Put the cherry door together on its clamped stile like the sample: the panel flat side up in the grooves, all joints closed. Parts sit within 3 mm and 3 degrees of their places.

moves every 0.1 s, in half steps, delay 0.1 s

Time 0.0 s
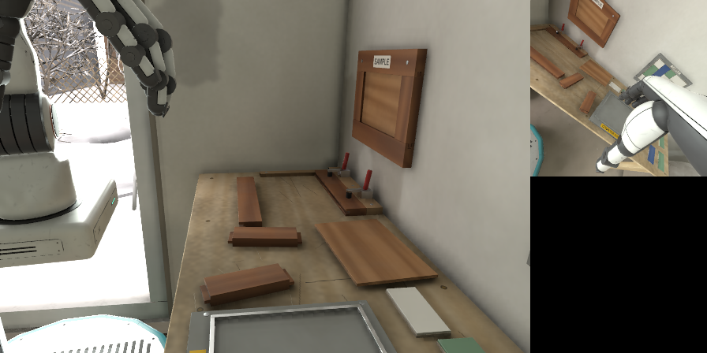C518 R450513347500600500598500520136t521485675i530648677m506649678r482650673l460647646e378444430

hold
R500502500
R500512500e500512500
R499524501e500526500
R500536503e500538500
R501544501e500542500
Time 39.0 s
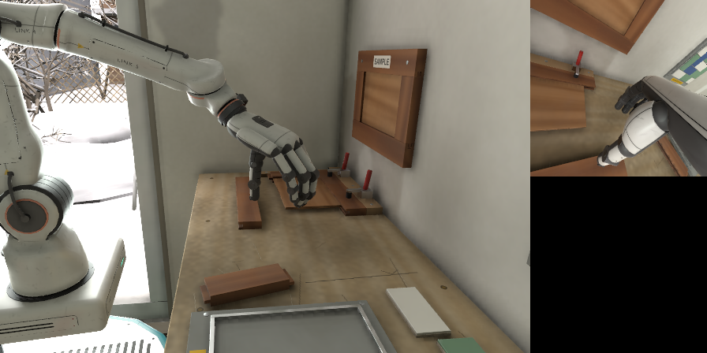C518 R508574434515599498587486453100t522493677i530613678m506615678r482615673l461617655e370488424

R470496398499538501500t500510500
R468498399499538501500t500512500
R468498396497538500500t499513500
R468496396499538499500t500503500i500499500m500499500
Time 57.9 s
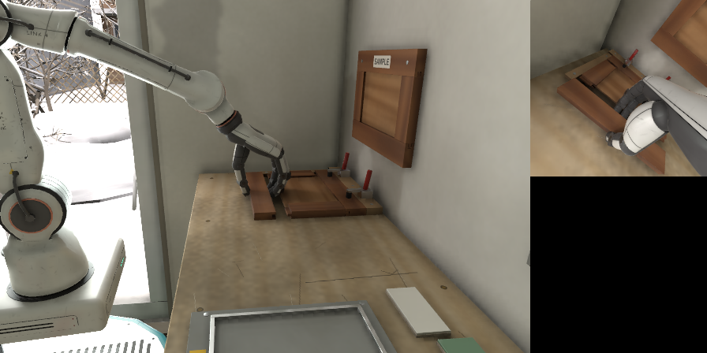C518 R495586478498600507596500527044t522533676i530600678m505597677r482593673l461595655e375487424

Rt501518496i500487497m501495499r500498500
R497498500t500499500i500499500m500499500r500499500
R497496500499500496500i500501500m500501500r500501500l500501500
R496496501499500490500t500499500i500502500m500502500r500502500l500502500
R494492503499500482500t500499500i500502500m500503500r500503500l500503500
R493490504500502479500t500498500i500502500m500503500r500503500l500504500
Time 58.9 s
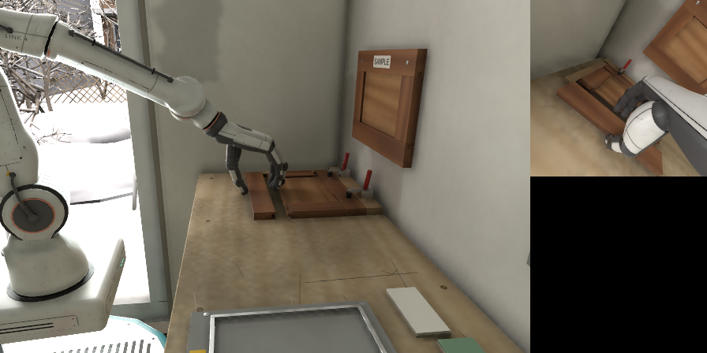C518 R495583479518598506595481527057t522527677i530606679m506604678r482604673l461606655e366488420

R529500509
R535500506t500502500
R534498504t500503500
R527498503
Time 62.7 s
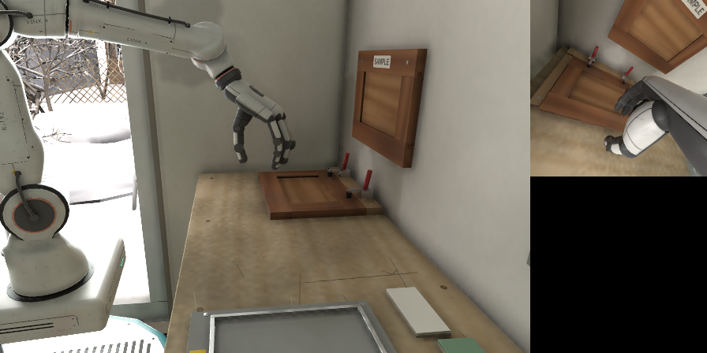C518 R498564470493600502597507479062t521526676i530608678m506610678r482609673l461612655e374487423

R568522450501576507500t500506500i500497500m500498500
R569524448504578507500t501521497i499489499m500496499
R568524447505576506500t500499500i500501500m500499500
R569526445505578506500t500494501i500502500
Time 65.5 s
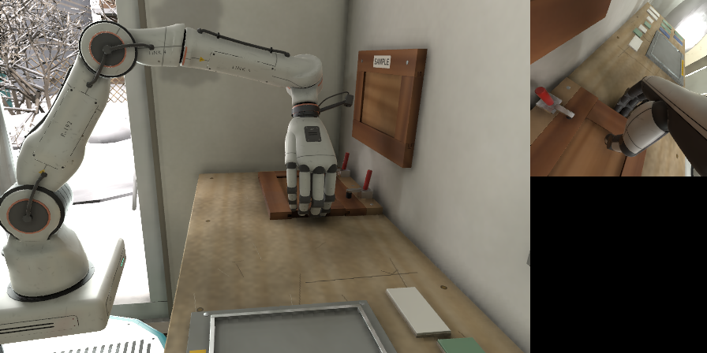C518 R529584450498598521511521403056t522528677i529605679m506605678r482606673l461609655e423499439

R500502492
R500500492497500500500
hold
R499498499
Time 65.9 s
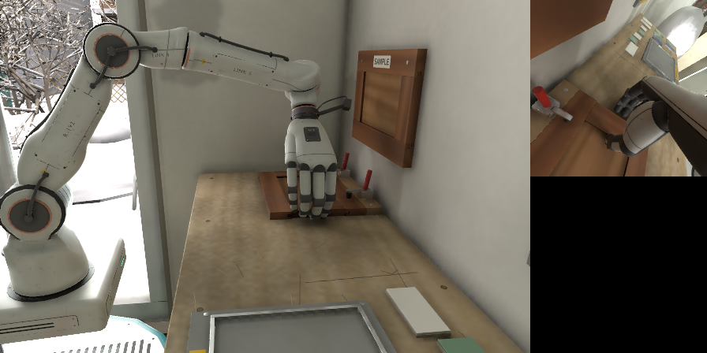C518 R529584448499599512511512401055t522528677i529605679m506605678r482606673l461609655e424500441

hold
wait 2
R499498496
hold
hold
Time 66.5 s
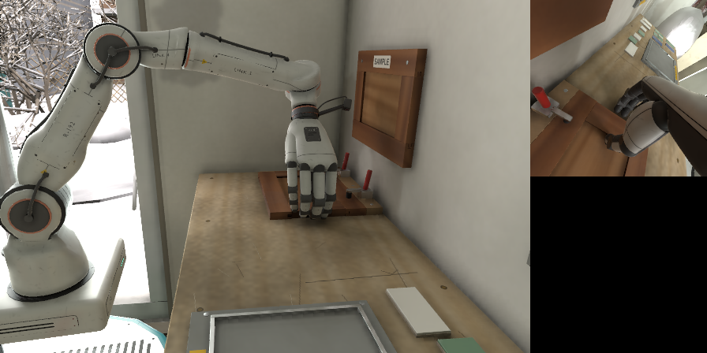C518 R529584448499599512511512401056t522528677i529605679m506605678r482606673l461609655e424500441

hold
R494478503t500495500i500505499m500505500r500505500l500505500
R487454504t500489500i500511499m500511500r500511500l500511500
R473440500499494499500t500485500i500515500m500515500r500515500l501511501
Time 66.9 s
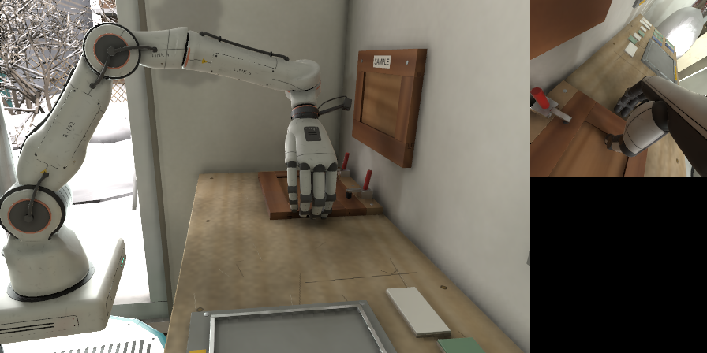C518 R529583448498599512511512401058t522527677i529606678m506606678r482607673l461610655e423500441

R458442495497488500500t500488500i500512500m500512500r500512499l501508501
R437446493494480500500
R421456490492474500500r500502500l500504499
R414462489490472498500
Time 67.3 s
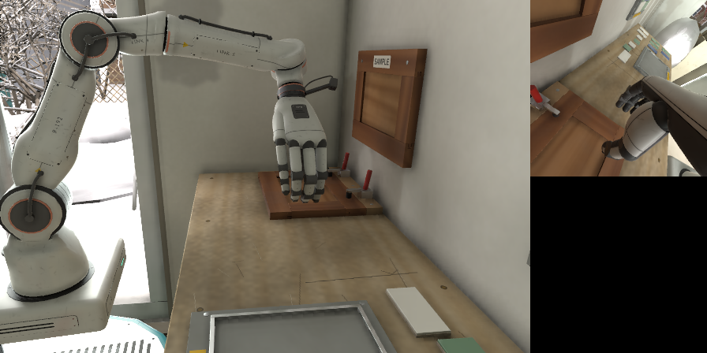C518 R520571447498600510520510402089t521512677i529622678m505622678r482623672l462623656e412494438

R416462490493470498500
R417462489493470498500
R420464489493474498500
R437472493494480500500
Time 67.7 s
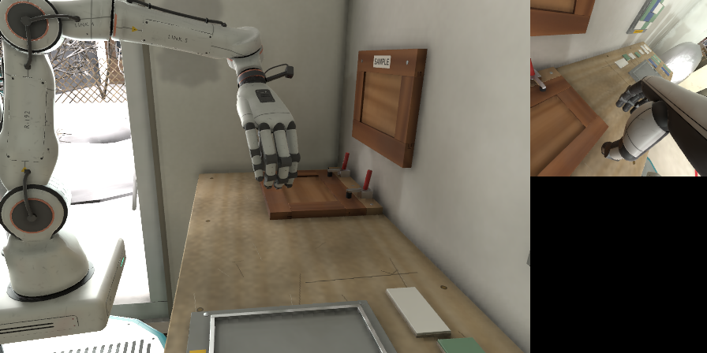C518 R502563445499600503542503409090t521511677i529622678m505622678r482623673l461626655e389488430

R455480495496486501500
R478490496497492500500
hold
hold
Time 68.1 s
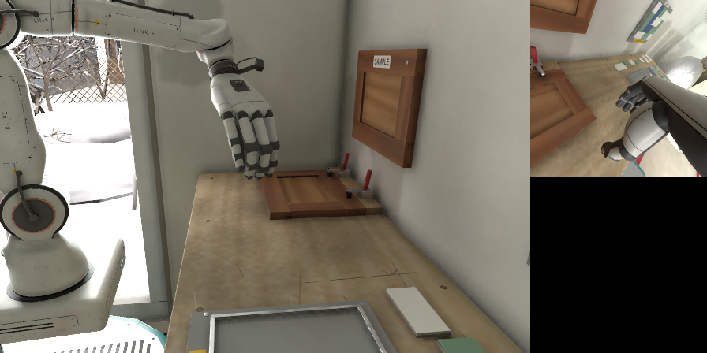C518 R492558444501600500552499415090t521511677i529622678m505622678r482623673l461626655e376487425

hold
hold
hold
hold
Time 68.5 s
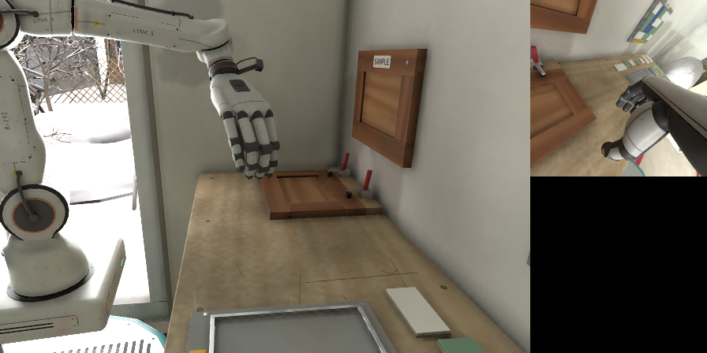C518 R492558444500600500552500415090t521511677i529622678m505622678r482623673l461626655e376487425

hold
hold
hold
hold
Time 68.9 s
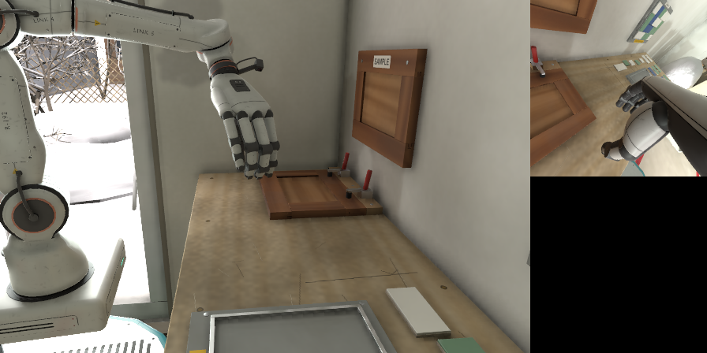C518 R492558444500600500552500415090t521511677i529622678m505622678r482623673l461626655e377487425

hold
hold
hold
hold
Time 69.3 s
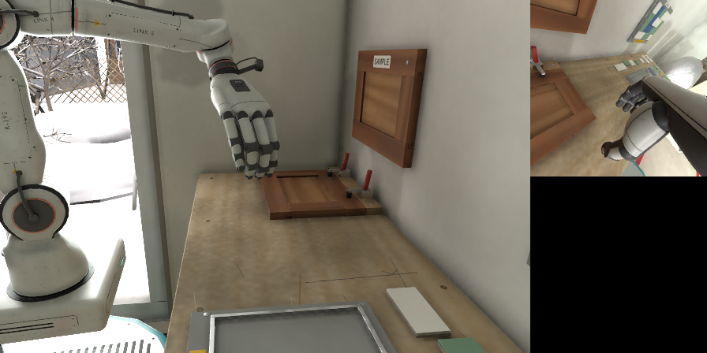C518 R492558444500600500552500415090t521511677i529622678m505622678r482623673l461626655e377487425

done
